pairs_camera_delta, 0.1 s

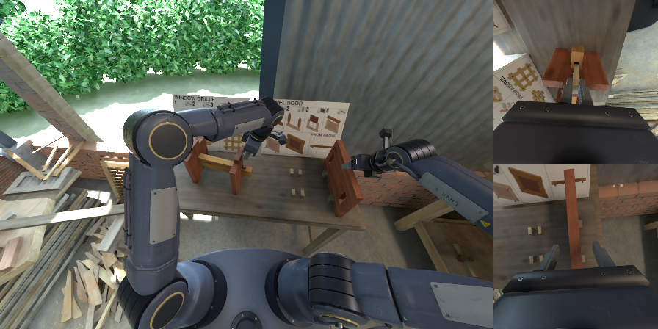R 409 12 624, 5 16 99, 99 9 -6, 65. L 0 -37 663, -29 52 80, -30 74 -60, 11. Base. Camera 719, 0 -62 -78

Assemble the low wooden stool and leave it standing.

R: position x=+0 y=+1 z=+4 | L: position x=-1 y=+0 z=+1 grip=-11
